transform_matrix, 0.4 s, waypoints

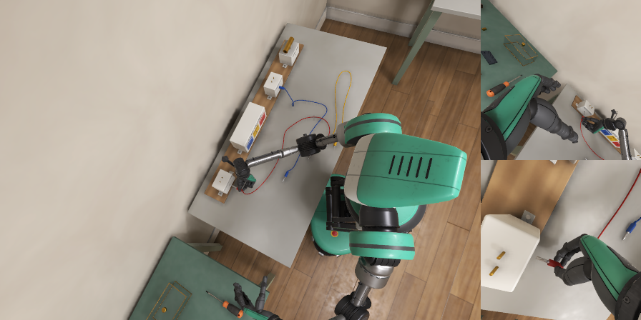R 600 -32 59, 35 65 -68, -41 -55 -73, 6, tips 14 40 123, 24 61 126, 6 60 124, -10 43 56, -22 42 51. L 478 362 360, 21 -91 -36, -92 -31 25, 96, tips 15 12 123, 21 -106 124, 4 -106 125, -13 -107 122, -28 -104 102. Base. Camera 312 214 1402, 21 -28 -94, -98 -6 -20
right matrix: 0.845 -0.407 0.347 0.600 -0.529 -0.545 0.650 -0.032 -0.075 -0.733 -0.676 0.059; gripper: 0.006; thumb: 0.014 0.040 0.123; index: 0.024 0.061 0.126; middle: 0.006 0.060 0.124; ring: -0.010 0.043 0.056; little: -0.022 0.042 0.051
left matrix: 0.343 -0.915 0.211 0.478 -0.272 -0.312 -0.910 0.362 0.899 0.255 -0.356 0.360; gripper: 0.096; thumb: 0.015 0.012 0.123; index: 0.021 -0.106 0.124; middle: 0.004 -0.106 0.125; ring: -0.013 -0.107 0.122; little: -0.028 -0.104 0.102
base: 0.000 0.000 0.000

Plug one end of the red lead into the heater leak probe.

right matrix: 0.844 -0.411 0.345 0.606 -0.530 -0.542 0.652 -0.035 -0.081 -0.734 -0.675 0.058; gripper: 0.000; thumb: 0.017 0.053 0.118; index: 0.022 0.052 0.123; middle: 0.006 0.055 0.122; little: -0.021 0.041 0.051
left matrix: 0.343 -0.916 0.210 0.478 -0.272 -0.311 -0.911 0.362 0.899 0.255 -0.356 0.360
